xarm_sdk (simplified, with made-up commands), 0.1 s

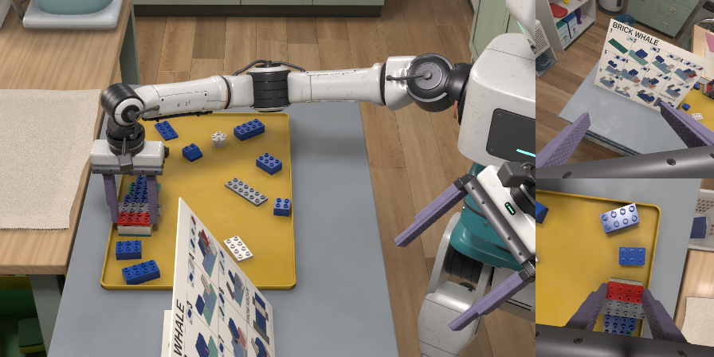R 386 -690 46, 0 -1 -100, 47 -88 1, 63. L 540 -52 324, 38 -53 -76, -51 -81 30, 128. Base. Camera 1401 172 1185, -68 -38 -62, -49 87 1
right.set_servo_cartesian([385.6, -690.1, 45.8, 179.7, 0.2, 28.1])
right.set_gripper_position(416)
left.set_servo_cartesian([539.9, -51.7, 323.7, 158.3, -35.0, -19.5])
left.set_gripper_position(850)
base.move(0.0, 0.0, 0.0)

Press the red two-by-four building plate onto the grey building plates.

right.set_servo_cartesian([385.6, -690.1, 29.8, 179.9, 0.4, 28.1])
right.set_gripper_position(350)
left.set_servo_cartesian([540.7, -52.8, 323.0, 158.4, -34.9, -19.5])
base.move(0.0, 0.1, 0.0)
